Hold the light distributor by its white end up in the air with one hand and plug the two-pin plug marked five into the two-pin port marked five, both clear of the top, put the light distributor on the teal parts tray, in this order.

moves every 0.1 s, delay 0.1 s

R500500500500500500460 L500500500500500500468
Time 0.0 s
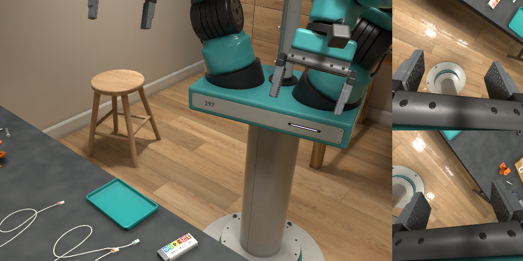C531 R464556441485591462410471467094 L546575393474590465409489539094

R500504495500496501460 L497502498498501499500
R501511487501491503460 L492506495496502498500
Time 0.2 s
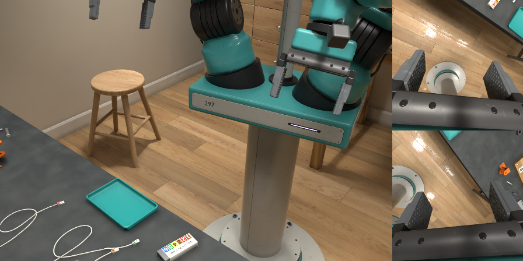C531 R464556440485591461411471465081 L546576393474589464409490540082

R501519477502485506460 L484511490493503498500
R502524468503479508460 L478514487490505498500
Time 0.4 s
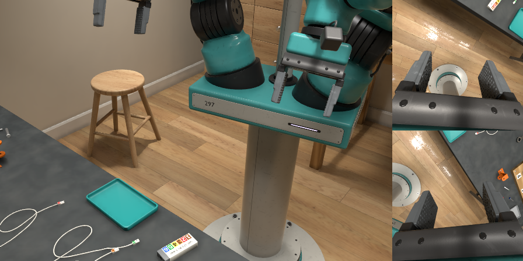C531 R464560435486591461417468455063 L543578391474588460410493542064

R502529459503474509460 L473517484488507498500
R502532453503471510462 L469518482487507499500
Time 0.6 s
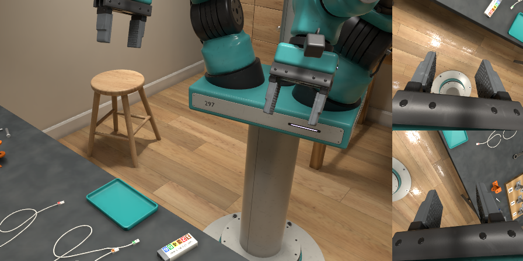C531 R464566426487591461429464439045 L537581387474585454412498547062

R502534450504470510500 L465518481487508500500
R502533450504469510500 L464517480487509502500
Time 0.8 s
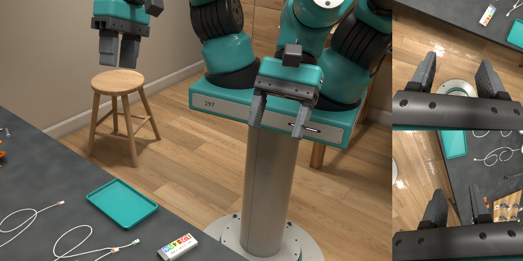C531 R465574416489592461448462424027 L530586383471580447415503553062

R502533450503470510500 L465517481489509503500
R502533450503470510500 L466518482490510504500
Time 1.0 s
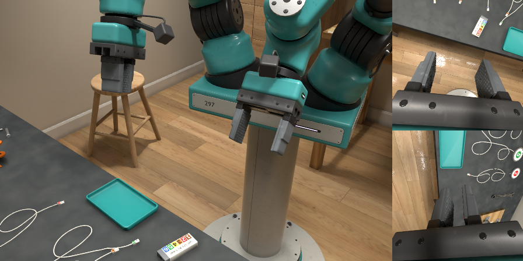C531 R465581405491592462470461413016 L522590378465574443419506558062

R502534452503469511500 L466519482492510505500
R503536452503468511500 L466521483494511505500
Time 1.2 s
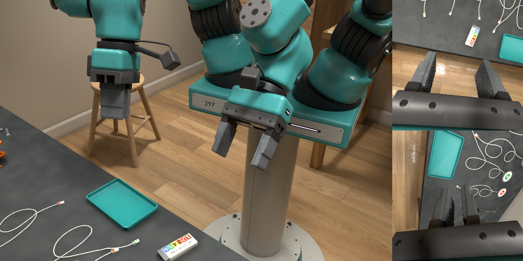C531 R465587397493592462488462408016 L516593375459570442422507563062

R504538455503467511500 L469523485496511505500
R505541458504465512500 L471527485498511505500
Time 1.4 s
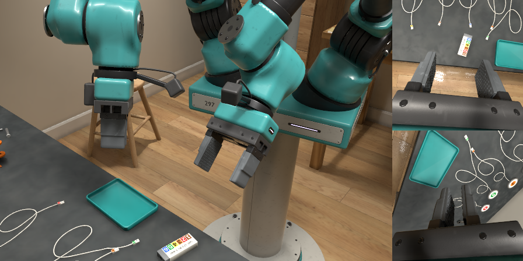C531 R466597384495593464521465409016 L507599371450566444429506570062

R506539466503467512500 L475528488500510505500
R507535475503471510500 L481527490502509504500
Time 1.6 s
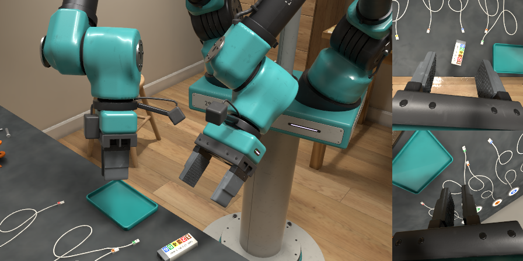C531 R467604378495594465541470414016 L503604369445565447433504575062

R506528484502478507500 L487523494502507503500
R505523490501486505500 L492519495
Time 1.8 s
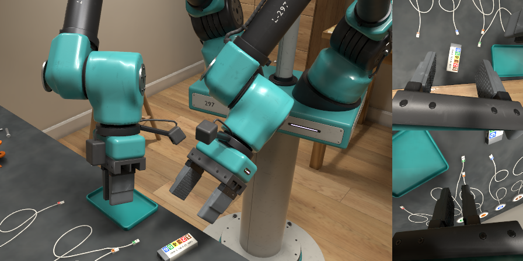C531 R469613372496594466562476425016 L498610366439564453439501579062

R503514496500494503500 L496511498501501500500
R502508498 L499506498
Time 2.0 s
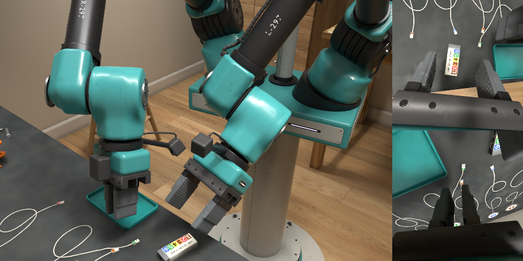C531 R469616371496594466566477428016 L497613366439564454440500580062

R501502499500500500500
hold
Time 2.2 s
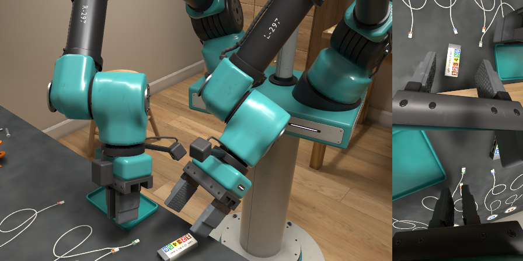C531 R470617371496594466567478429016 L497614366439564454440500580062

hold
L500501500500500500474
L499507498
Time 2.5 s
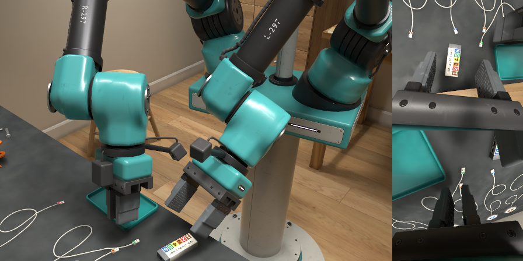C531 R470617371496594466567478429016 L497614366439564454440500580062

L498514495500499500500
L497518494
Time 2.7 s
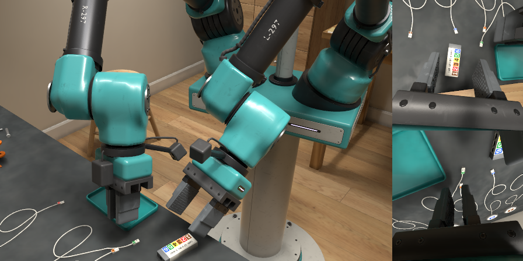C531 R470617371496594466567478429016 L497616365439564454440500580044

L497518495
L498516496
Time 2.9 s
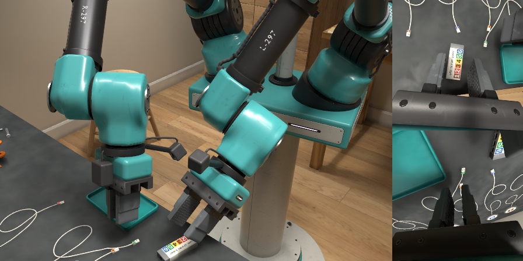C531 R470617371496594466566478429016 L496620364439564454439500580036

L498510498
L499505500499500500500
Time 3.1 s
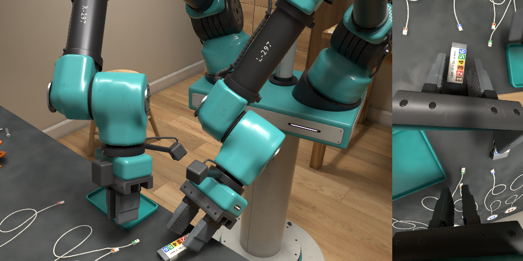C531 R470617371496594466566478429016 L496622363439564454439500579036

hold
hold
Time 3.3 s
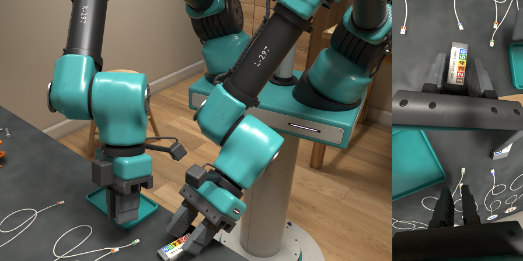C531 R470617371496594466566478429016 L496623363439564453439500580036

L500500500
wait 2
L500500500501500500464
L499500500
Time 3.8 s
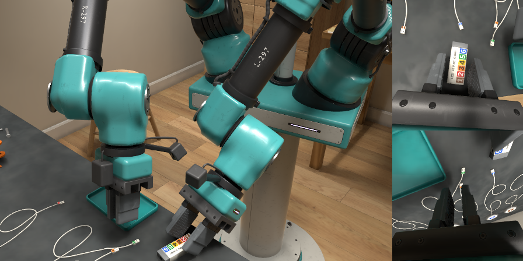C531 R470617371496594466566478429016 L496624363439564453439500580036

hold
hold
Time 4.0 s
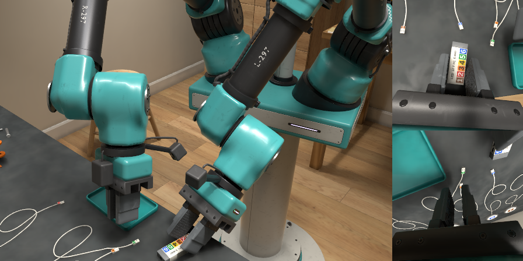C531 R470617371496594466566478429016 L495624363439564454439500579025

hold
L502491499499501500500
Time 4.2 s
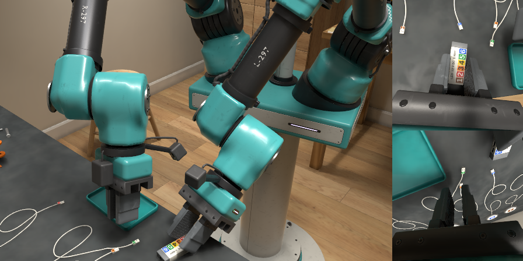C531 R470617371496594466566478429016 L495624363439564454439500580024

L503483498497503499500
L505480497491510497500
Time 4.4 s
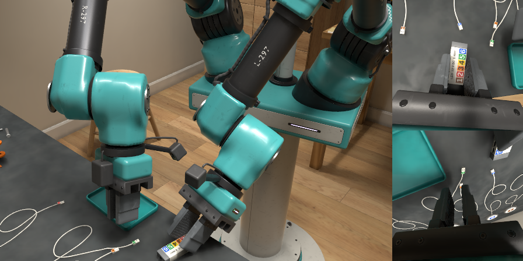C531 R470617371496594466566478429016 L496622363439564454440500580024

L507482496484518495500
R501502498502502501500 L511481493479523494500
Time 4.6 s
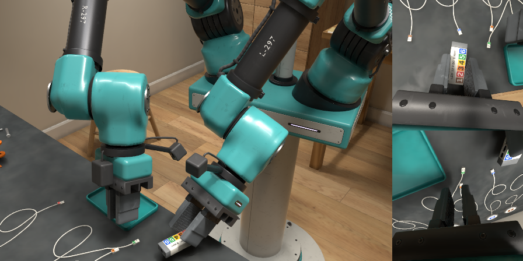C531 R470617371496594466566478429016 L497617362436562454448510585024

R501505495505505503500 L514481492476525494500
R501507492507507506500 L516482492476526494500
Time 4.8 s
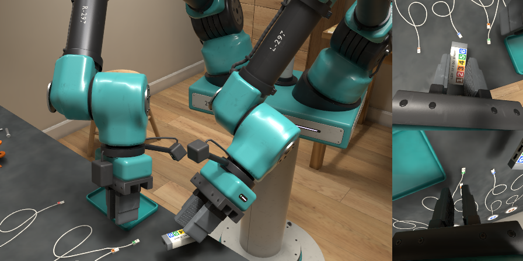C531 R470617371495594468566479428016 L499614361432559456461523589024

R501507491508509507500 L516483492476526493500
R502508491508510507500 L514485492479523494500
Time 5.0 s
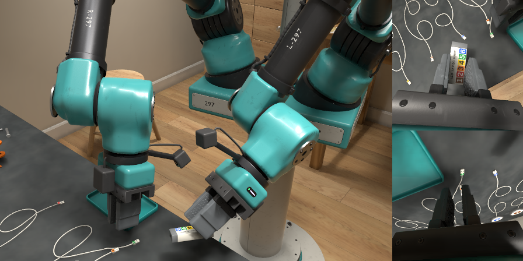C531 R470619369488596475561487422016 L503609359425554460486545588024

R502509492508509507500 L513487493482520495500
R501509495505506504500 L509490496486515496500
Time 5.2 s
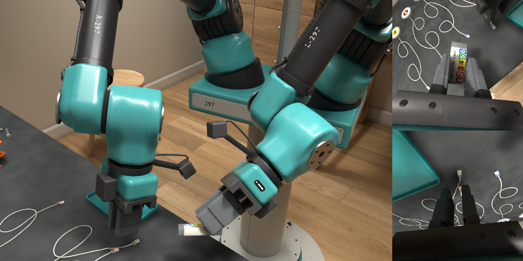C531 R470621367482597482556495417016 L506605357422551465502559581024

R500508498502503502500 L506493498490511498500
R500505499 L503496499495506499500
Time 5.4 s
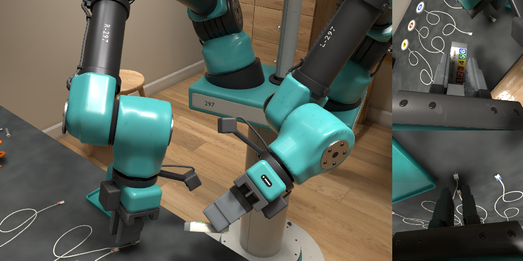C531 R471622366479597485553499415016 L508604357420551468510565576024

L502498499498502499500
R500500500
